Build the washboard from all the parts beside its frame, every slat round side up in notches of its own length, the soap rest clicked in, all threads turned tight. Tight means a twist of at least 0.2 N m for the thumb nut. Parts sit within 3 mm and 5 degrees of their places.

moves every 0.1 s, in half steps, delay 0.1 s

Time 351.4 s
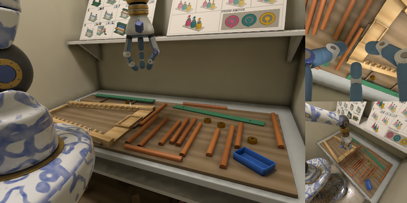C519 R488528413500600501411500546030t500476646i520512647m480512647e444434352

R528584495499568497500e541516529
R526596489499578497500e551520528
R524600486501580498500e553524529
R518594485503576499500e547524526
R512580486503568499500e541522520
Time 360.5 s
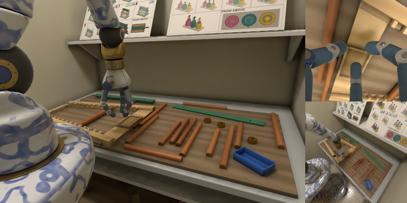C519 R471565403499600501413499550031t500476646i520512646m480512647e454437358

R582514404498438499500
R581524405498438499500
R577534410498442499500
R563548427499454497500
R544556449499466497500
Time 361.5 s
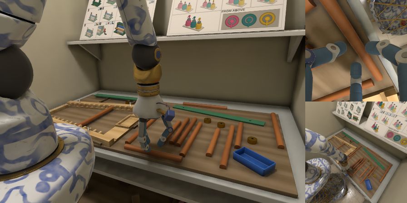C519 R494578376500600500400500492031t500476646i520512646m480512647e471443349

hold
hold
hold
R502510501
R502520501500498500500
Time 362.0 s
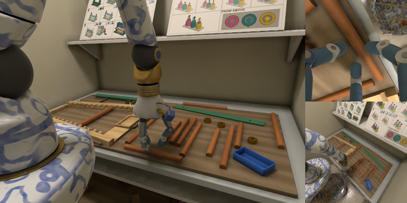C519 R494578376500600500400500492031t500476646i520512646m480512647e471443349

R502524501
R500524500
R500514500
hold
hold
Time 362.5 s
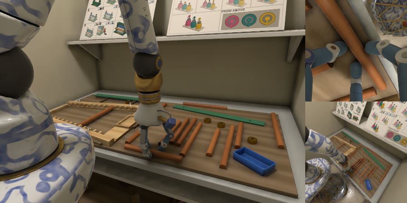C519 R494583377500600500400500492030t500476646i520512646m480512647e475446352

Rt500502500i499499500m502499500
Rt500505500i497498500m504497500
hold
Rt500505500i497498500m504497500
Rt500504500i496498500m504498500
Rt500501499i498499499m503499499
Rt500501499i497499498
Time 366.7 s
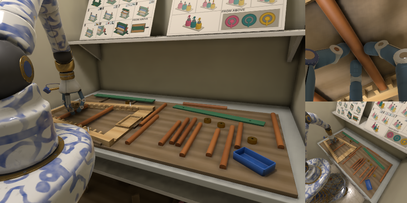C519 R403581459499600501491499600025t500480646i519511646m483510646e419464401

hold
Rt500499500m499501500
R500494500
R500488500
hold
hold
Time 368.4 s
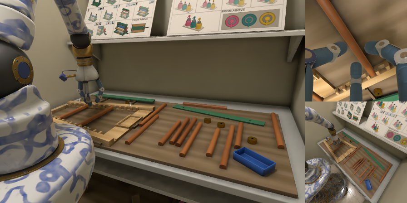C519 R432565444499600501491499600029t500477647i520511647m480511647e433448386

R617498436498502499500
R617504436
R617508436
R616514438
R614524437
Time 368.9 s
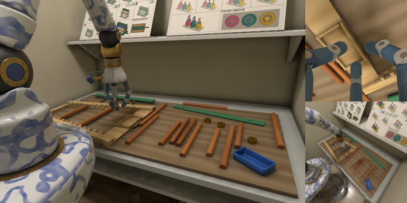C519 R464566427499600501492499600029t500477647i520511647m480511647e446443376

R610534441
R588548452
R562554466
R533538482
hold
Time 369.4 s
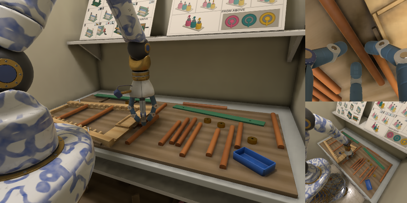C519 R487577415499600501492499600029t500477647i520511647m480511647e461448375

R500500500
hold
hold
hold
R497500501
hold
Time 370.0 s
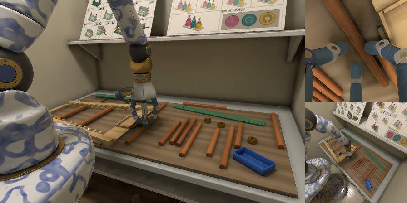C519 R487578415500600501492499600029t500477647i520511647m480511647e462449376

hold
hold
R498510499
R498520499
R500526500
R500524500
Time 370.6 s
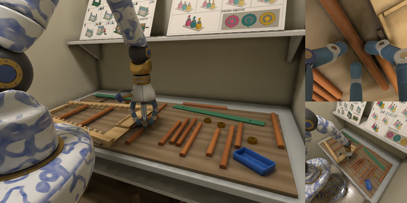C519 R487581415500600501492499600029t500477647i520511647m480511647e463451378

R500514500
hold
Rt500505500i495498500m504498500
hold
Rt500505500m504498500
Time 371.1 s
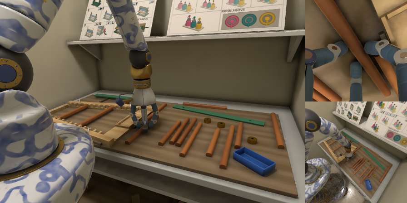C519 R487583415500600501492499600024t500480647i518510647m482510647e464451379

Ri499500500
Rt500502499i496498499m503499499
Ri496498498
Rt500503498i495497498m503498498
Rt500503499m503499499
hold
Rt500502500
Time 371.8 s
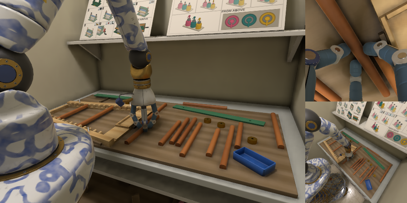C519 R487583415500600501492499600020t500482646i517510646m484508646e464451379

hold
R497488501
R494462503
R470444518
R430444541m503501499
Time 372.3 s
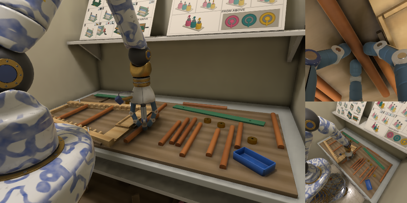C519 R485578416500600501492499600020t500483647i517510647m484508646e460448376

R398460561
R386480567
R385498569
R384508571
R391518566
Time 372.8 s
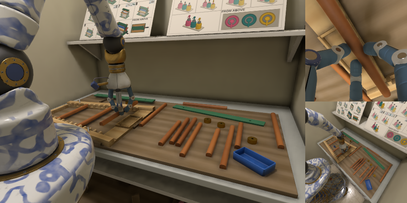C519 R458572432500600500492500600020t500483647i517510647m485508646e444447383

R407526554
R437524536
R471514516
hold
hold
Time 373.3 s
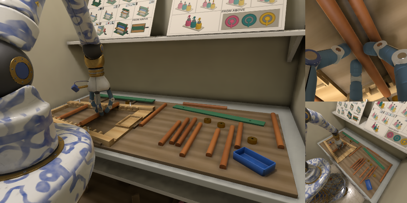C519 R440576442500600500492500600020t500483646i517510647m485509646e438451390

hold
hold
hold
R502498501
hold
hold
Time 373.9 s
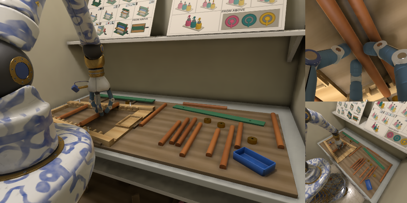C519 R441576442500600501492499600020t500483646i517510647m485509646e438451390

R501500498
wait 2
R500508500500498500500
R500516500
R500518500499498502500
R500516500t500501500i496497499m501501500
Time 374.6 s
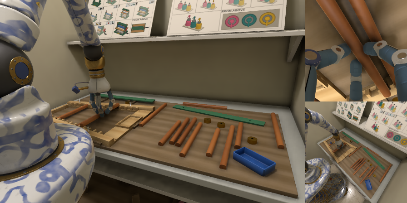C519 R441579442500600500491499600020t500483646i517510647m485509646e439453391

R501510498500500500500i499499500m501500500
Rt500499500i500501500m499500500
Rt500498500i501501500m499501500
Rt500497500i502501500m498501500
R500504500t500497500i503502500m497502500
Rt500497500i504502501m497502500
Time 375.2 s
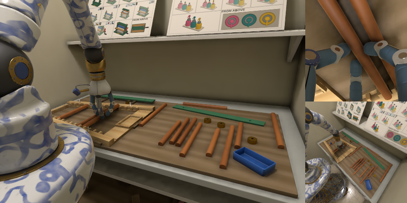C519 R441580442499600501491499600022t500481647i518510646m484509646e439453392

Ri505503501
Ri506503502
Ri506504502
Ri507504502
R500498500
R498492499i508505502
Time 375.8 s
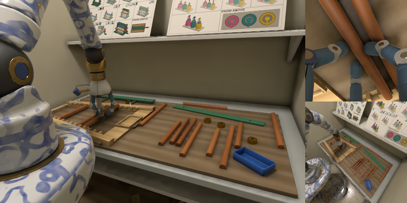C519 R441580442499600500491499600027t500479647i519511646m481511646e439453392

hold
Ri506504502
R499500502
hold
R503496499i505503502
R515474493
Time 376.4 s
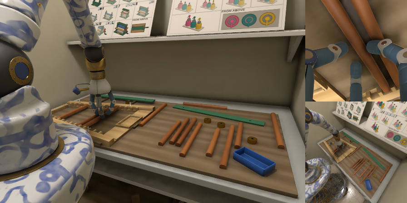C519 R441579442499600500491500600030t500479647i522513647m481511646e439453391

R533450482t500499500
R565450465t500498500i497498500m499501500
R593464451i495497499
R609480443i494497498
R610488440
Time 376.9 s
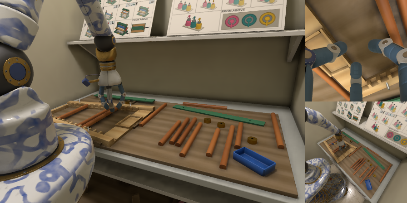C519 R457569433499600501491499600032t500477647i523513648m480511646e444446382

R608496440i498499499
R610502441498502499500
R610508441
R610512441
R610518441e548516487
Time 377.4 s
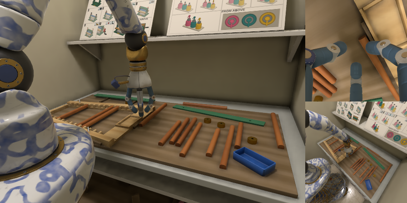C519 R489570416499600500492500600031t500477647i521512646m480512646e460446372

R604526443
R585536453
R565540465
R536528481
hold
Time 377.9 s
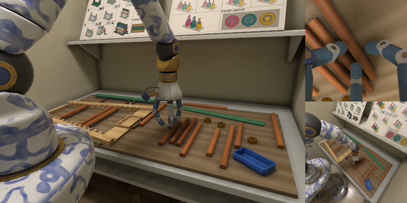C519 R509577406499600500492500600031t500477647i521512646m480512646e471451371

hold
R500500500501502498500
R500500500
hold
hold
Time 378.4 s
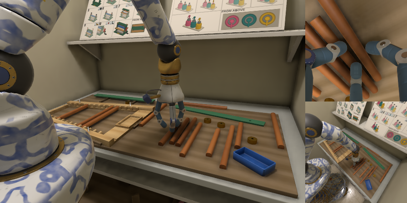C519 R510578406500600501493499600031t500477647i521512646m480512646e472452371

hold
R500508500
R499516502
R493512505
R486504508
R482500508
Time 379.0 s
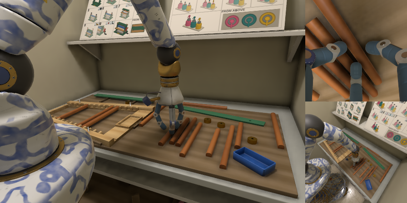C519 R509580406500600500493500600031t500477647i521512646m480512646e473453372

R485500507
R497504501
R510508494
R513514493
R506516497
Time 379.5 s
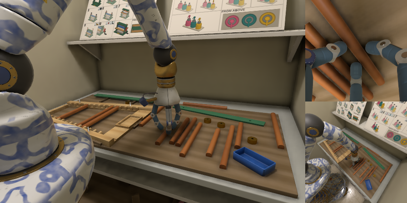C519 R508581407500600501493499600031t500477647i521512646m480512646e473454373

R500510500
hold
Rt500505500i496498500m503498500
hold
Rt500505500m503498500
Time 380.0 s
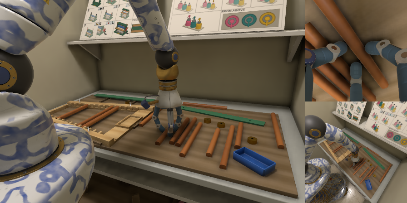C519 R508583407500600500493500600026t500479647i519511646m482510646e474455374

Rt500505500i496498500m504498500
Ri501500500
Rt500501499i499499499m501500500
Rt500502499i497498499m501499499
Rt500502499i495497499m502499499
hold
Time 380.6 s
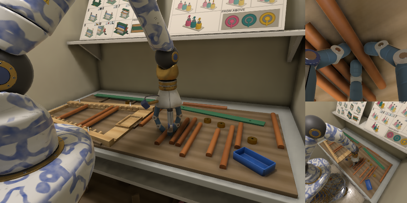C519 R508583407500600500493500600022t500482646i518511646m484509646e474455374

hold
hold
R495478502
R482454508
R443446528
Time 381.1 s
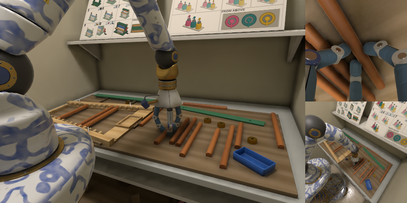C519 R508581407500600501493499600020t500483646i517510647m485508646e473454373

R407456549
R388470559
R382478561
R380484562
R380488562
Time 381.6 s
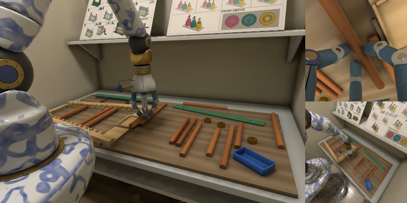C519 R481571420500600500493500600020t500483646i517510647m485508646e454445376

R380492562
R381494563
R380498562i496497498m503501500
R380500562
R381500563
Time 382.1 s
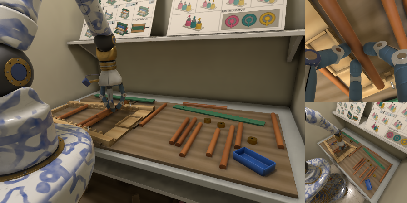C519 R452569435500600500493500600020t500483646i517510647m485508646e442446382

R380502562
R380506562502498501500
R382508561
R382512561
R383516559
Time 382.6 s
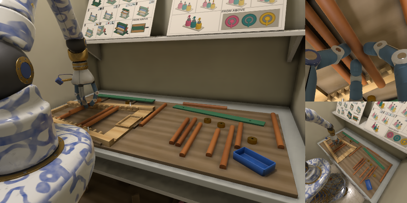C519 R420570451500600500492500600020t500483646i518510647m485508647e427453391

R399526552
R422532542
R457522524
hold
hold
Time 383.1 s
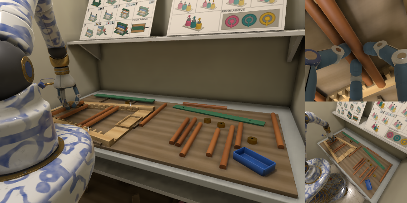C519 R396576463500600500492500600020t500483646i518510647m485508647e415465401

R503500499
hold
R502506501
R503512499
R501518498
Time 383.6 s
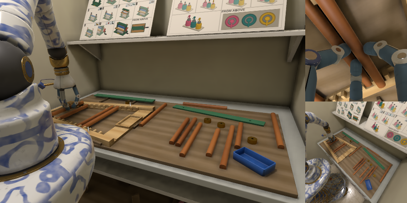C519 R396577462499600500492500600020t500483646i518510647m485508647e415465401

R500518500t500501500i496498498m502500499
Ri498499499m500500499
Rt500499500i500499500m498500500
Rt500497500i501500500m497501501
Rt500496500i501501500
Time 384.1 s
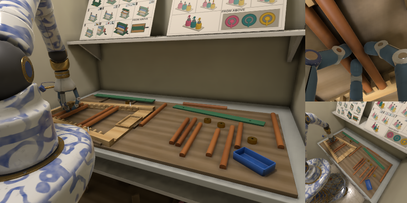C519 R396580463499600501492499600019t500484646i519511647m486508646e415466402

Rt500495501i502501500m496502501
Rt500494501i503502500m494503501
Rt500493502i502501500m493504501
Rt500492502i501500500m492504502
Rt500492502
Rt500492502m493503502
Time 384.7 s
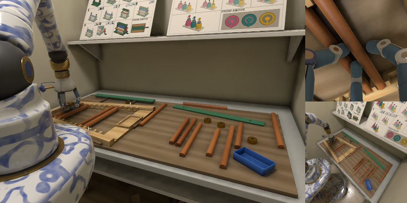C519 R396580463499600501492499600026t500480645i522512647m483510645e415466402

R503496499m493503502
R503492499t500493503m493503502
R504492497t500494502m493503502
hold
Rm497500501
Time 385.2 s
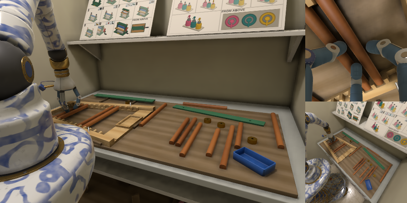C519 R396578463499600501492499600033t500476647i522512647m478513647e415466401

hold
R508496498500502500500m498499501
R529474489500514500500t500498501m499499500
R556450476500528500500t500498501
R589448462500546500500t500501500m500499500
R614460453498562499500t500503499i499500499m502499499
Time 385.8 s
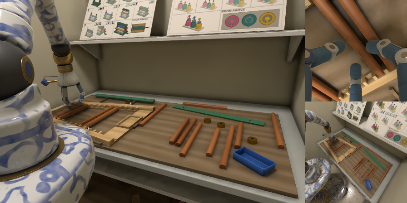C519 R404572459499600502506499600035t500474647i522512647m477512647e418461398

R628472449498570499500
R632480447497570501500
R633484448497570501500m501500500
R633488449498570499500
R632490447498572499500
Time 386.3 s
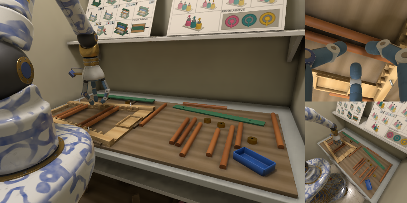C519 R442566445499600501569500572031t500477647i521512646m479512647e431448386

R633492445498572499500
R632494447501570498500
R632496447499570497500
R632498447498570499500
R633500448498570499500
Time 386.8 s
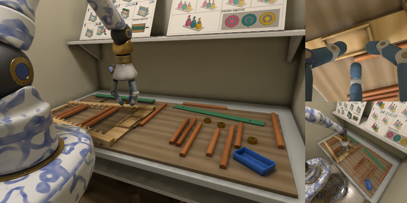C519 R477564431499600501599501515031t500477647i521512646m479512647e442447382

R633502445498570499500
R632502447501570498500
R630506446501572498500
R630506446499570497500
R632508447498570499500e559542521
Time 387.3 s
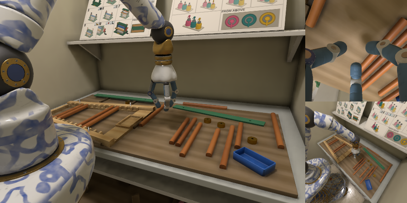C519 R512565417499600501588501452031t500477647i521512646m479512647e457453385

R632510447501570498500
R631514448501570498500
R632518447499570497500
R629524447499570497500
R624530449501568498500
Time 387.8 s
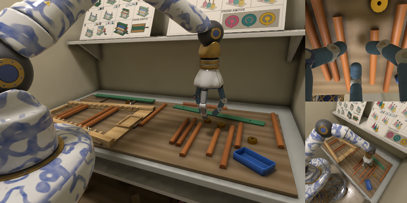C519 R547569403500600500540500408031t500477647i521512646m479512647e478469388

R605540457501556498500
R581548469501542498500
R545534484501524498500
hold
R499500502
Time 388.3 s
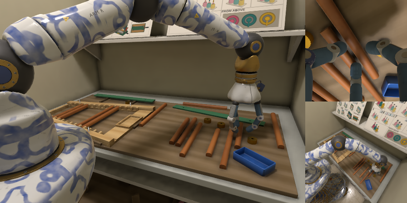C519 R565578396499600501508501400031t500477647i521512646m479512647e491485385

hold
hold
hold
R499510502
R501518503
R508514498
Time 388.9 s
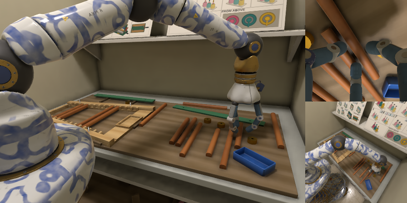C519 R565578397500600501508501400031t500477647i521512646m479512647e491484385

R515504494
R518500492
R515502493
R501506498
R488508505
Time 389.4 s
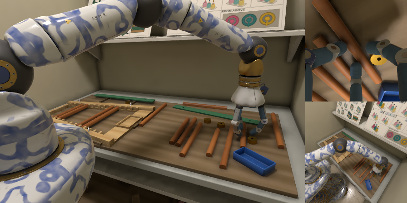C519 R569581395500600501508501400031t500477647i521512646m479512647e494488383

R487512507
R496516503
hold
R500504500
Rt500505500i496498500m504498500
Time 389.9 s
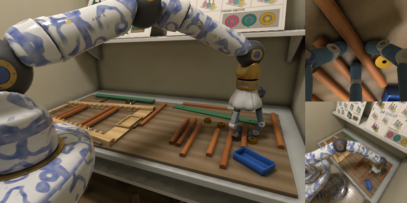C519 R567583396500600501508501400031t500477646i520512646m479512646e493488384

hold
Rm504498500
Rt500505500i496498500m504498500
Ri501500500m504498500
Rt500501499i498498499m502499499
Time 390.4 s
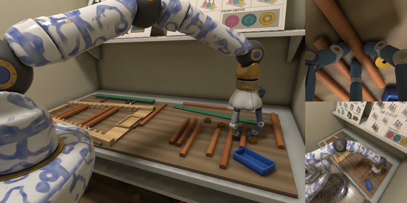C519 R567583396500600501508501400022t500482647i518511647m483509647e493488384

Rt500501499i497498499m502499499
Rt500502499i495497499m503499499
hold
R498504499499500502500
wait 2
R491480504500496500500
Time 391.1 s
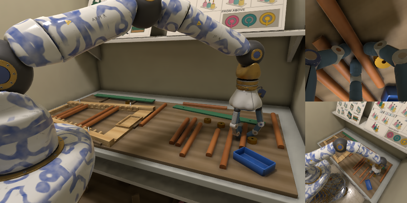C519 R567583396500600501508501400020t500483646i518510647m485508646e493488384

R474456511500488500500
R436448526500468500500
R397458542499448502500
R375472550499436502500
R369480552499432502500
